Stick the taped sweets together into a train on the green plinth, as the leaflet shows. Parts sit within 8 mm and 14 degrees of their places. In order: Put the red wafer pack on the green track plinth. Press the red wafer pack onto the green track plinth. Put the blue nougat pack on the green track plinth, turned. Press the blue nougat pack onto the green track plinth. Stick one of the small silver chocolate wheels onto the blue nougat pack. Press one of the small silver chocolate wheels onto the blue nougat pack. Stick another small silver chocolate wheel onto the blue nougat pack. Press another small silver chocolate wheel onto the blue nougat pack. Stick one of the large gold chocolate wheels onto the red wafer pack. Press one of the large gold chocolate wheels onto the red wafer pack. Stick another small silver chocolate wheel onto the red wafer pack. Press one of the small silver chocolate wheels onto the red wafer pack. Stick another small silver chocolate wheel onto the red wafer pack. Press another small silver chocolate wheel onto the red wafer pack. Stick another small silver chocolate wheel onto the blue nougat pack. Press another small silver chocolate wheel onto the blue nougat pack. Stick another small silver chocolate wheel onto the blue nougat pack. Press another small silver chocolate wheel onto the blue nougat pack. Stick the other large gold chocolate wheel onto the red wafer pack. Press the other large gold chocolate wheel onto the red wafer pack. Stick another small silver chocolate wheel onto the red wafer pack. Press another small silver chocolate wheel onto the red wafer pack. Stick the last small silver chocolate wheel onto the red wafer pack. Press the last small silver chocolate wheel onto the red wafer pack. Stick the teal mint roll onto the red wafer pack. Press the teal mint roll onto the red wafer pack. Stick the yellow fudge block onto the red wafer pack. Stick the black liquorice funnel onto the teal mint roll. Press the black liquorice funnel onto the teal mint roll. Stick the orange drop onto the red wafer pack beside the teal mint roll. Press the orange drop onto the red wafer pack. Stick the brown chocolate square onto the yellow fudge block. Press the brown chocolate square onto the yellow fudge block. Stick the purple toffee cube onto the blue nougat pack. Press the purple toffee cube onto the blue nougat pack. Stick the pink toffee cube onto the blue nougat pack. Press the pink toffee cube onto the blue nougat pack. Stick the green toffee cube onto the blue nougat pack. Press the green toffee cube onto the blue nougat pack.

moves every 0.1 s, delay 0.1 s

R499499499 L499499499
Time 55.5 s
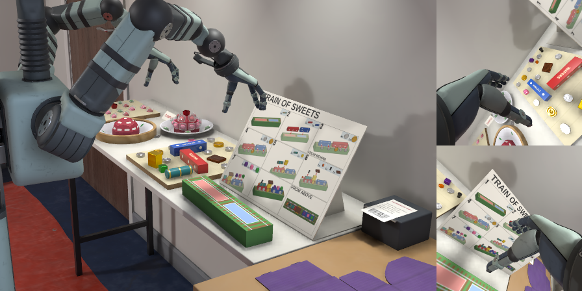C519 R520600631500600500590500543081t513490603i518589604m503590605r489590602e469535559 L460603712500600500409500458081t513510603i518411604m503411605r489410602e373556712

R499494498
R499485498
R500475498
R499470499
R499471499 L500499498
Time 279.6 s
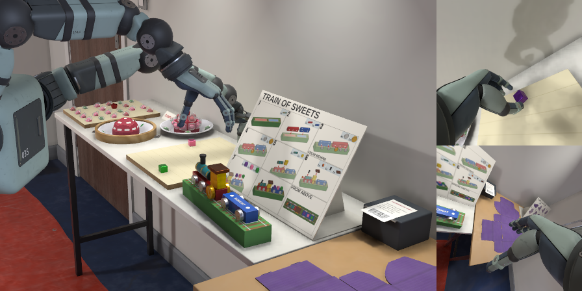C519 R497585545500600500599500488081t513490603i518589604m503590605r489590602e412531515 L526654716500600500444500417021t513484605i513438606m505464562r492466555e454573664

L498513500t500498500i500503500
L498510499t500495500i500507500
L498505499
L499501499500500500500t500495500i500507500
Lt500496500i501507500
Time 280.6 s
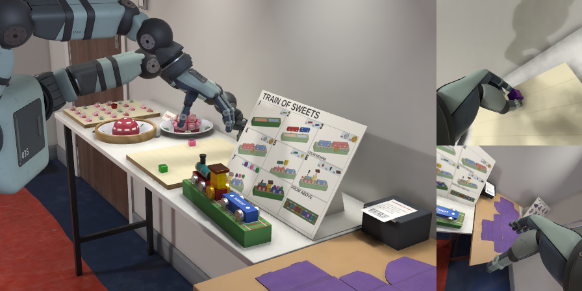C519 R497585545500600500599500488081t513490603i518589604m503590605r489590602e412531515 L525659716500600500444500417010t513478605i513448605m505464562r492466555e455577664

L495477505i502511497m500500497
L493470504m500500497r500500498
L490467499t501488497r500500498
L486468486500502500500i502513496m500500497r500500498
L482469472501503500500
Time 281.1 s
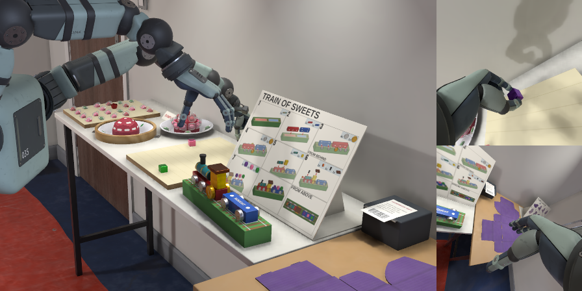C519 R497585545500600500599500488081t513490603i518589604m503590605r489590602e412531515 L522647717500600500443500418009t513477604i513447606m505463557r492466551e452569665

L478473460501504500500m500500497r500500498
L477478453500506500500
L477483450500506501500
L477486449500506501500i501512496m500499498r500499498
L477488448500506501500
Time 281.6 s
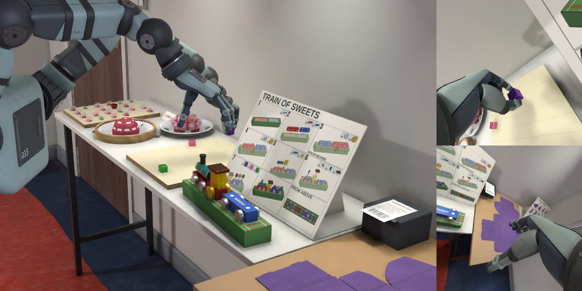C519 R497585545500600500599500488081t513490603i518589604m503590605r489590602e412531515 L512636695500600501436500423009t513477604i514448606m505463554r492466549e442547657

L478489447500506500500
L479490446500506500500
L481490446500506500500r500499499
L483491446500506501500
L485491445499506501500
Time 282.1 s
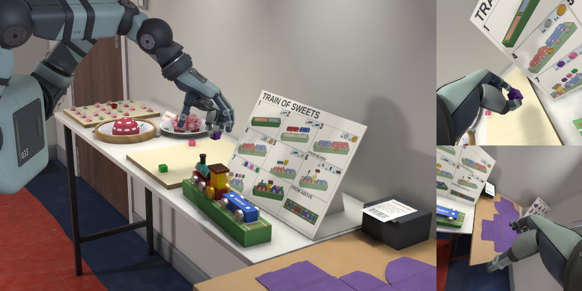C519 R497585545500600500599500488081t513490603i518589604m503590605r489590602e412531515 L502630667500600501428501431010t513477604i513448606m505462553r492465547e433535645

L489491444499506501500
L492491444500506500500
L496492443500506500500
L501493443500507500500
L508493444500507500500
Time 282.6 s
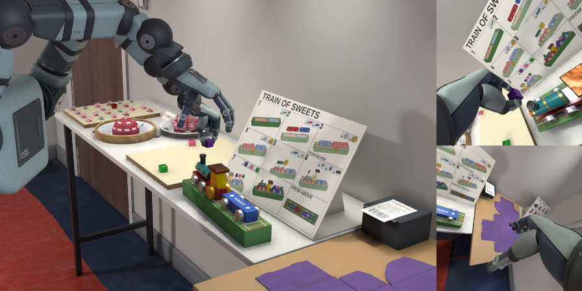C519 R497585544500600500599500488081t513490603i518589604m503590605r489590602e412531515 L498626638500600501420500439010t513477604i513448606m505462553r492464547e427530629

L513494445500506500500
L518496447499506501500
L521500448499506500500
L521509451500506500500
L519518456500506500500e523525483
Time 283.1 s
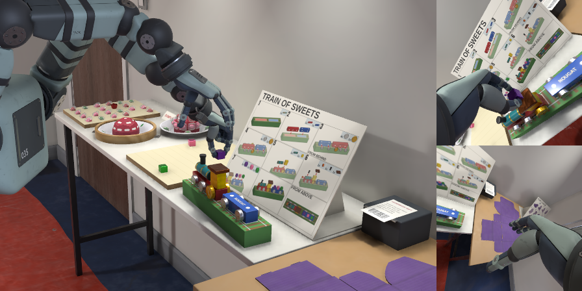C519 R497585544500600500599500488081t513490603i518589604m503590605r489590602e412531515 L507624610500600500414500449010t513477604i513448606m505462553r492464547e429534615

L515526467499505500500e525527489
L510531479e524526494
L504528490500502499500e520521498
L500520497e515515501
L499511500
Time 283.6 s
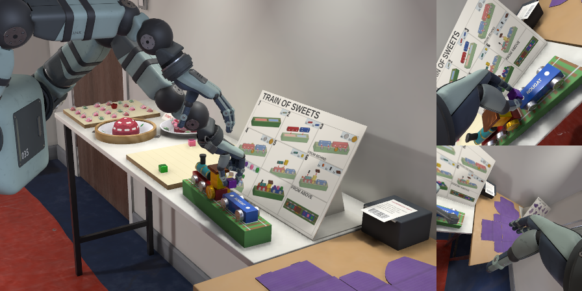C519 R498585544500600500599500488081t513490603i518589604m503590605r489590602e412531515 L513638597500600501411500454010t513477604i513448606m505462553r492464547e440546609

L499505500
hold
hold
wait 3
L499500502
hold
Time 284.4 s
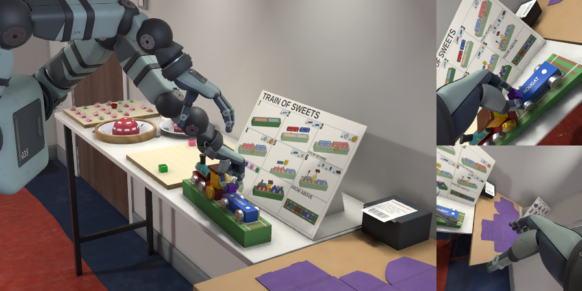C519 R497585544500600500599500488081t513490603i518589604m503590605r489590602e412531515 L514640597500600501411500454010t513477604i513448606m505462553r492464547e442548609

hold
hold
L500502503500499500500
L501505505500498499500
L502506505
L501506503501499499500
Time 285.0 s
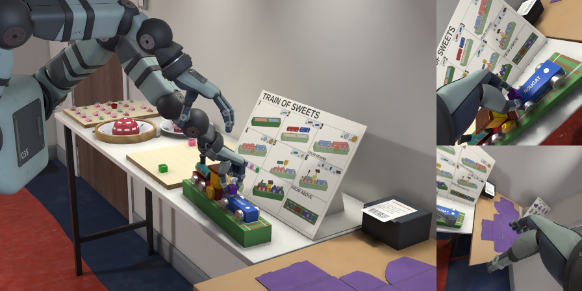C519 R497585544500600500599500488081t513490603i518589604m503590605r489590602e412531515 L514642598501600501412501453010t513477604i513448606m505462553r492464547e443549609

L500504501
L499502500t501491498i501509497
L499501501t500497499i500503499
L499501501t500501500i500499500
hold
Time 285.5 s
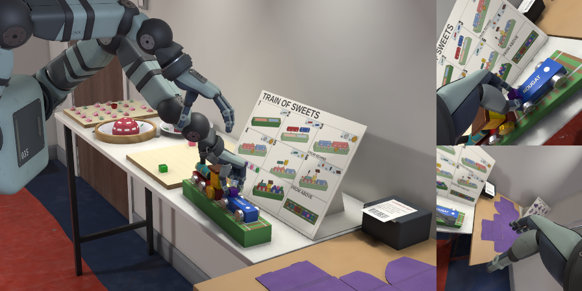C519 R497585544500600500599500488081t513490603i518589604m503590605r489590602e412531515 L515644599501600502412502452011t513478604i513447606m505462553r492464547e444551608

Lt500501500i500499500
Lt500501500i500499500
Lt500503500i500497500
Lt500506500i500493500m500501502r500501502
L498498500t500504500m500501504r500501504
L498492500t500502500i500496499m500502506r500501504
L497485500t500499500m500501506r500501505
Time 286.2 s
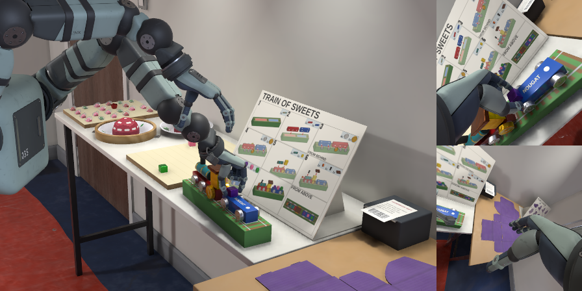C519 R497585544500600500599500488081t513490603i518589604m503590605r489590602e412531515 L514644599501600502412502452019t513483604i513440606m505463554r492465548e444551608

L494485499m500500505r500501505
L489489497m500499504
L486495495
L486499495r500500501
L490503497
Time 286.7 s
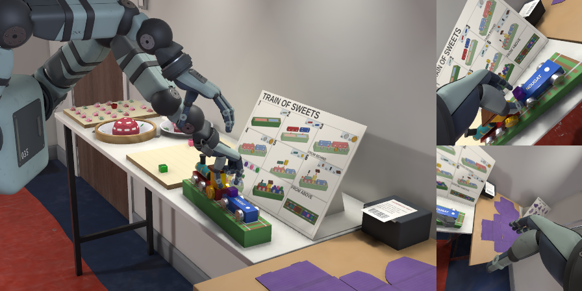C519 R497585544500600500599500488081t513490603i518589604m503590605r489590602e412531515 L511639597501600501412502452019t513482604i513439605m505464562r492466555e440546609

L495504499
L498504500
L499503501e505504503
Li500500501e505504504
hold
